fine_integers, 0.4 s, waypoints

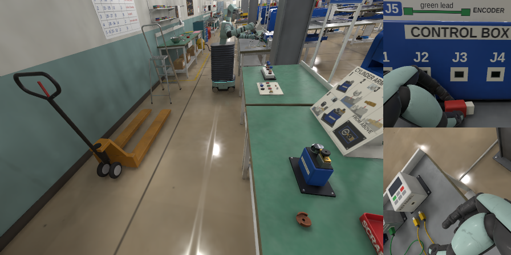R 496 -400 225, 28 93 -25, 51 -36 -78, 17, tips 13 19 104, 13 60 105, 5 37 62. L 674 203 13, 43 -67 -61, -90 -33 -27, 5, tips 14 -27 104, 13 -52 105, 5 -37 58. Base. Camera 180 -3230 600, -24 77 -59, 97 21 -11
49611,-39965,22531,-18422,-3139,-6443,1662,1312,1927,10394,1289,6012,10510,524,3685,6227,67367,20292,1313,20143,-16178,12116,503,1430,-2666,10397,1341,-5203,10504,549,-3655,5819,0,0,0

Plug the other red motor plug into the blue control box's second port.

49620,-39952,22526,-18426,-3139,-6442,1626,1320,1959,10396,1283,6006,10506,513,3617,6149,66995,20207,1253,20332,-16039,12161,0,1343,-3305,10215,1414,-4592,10323,549,-3656,5519,1,-15,-1
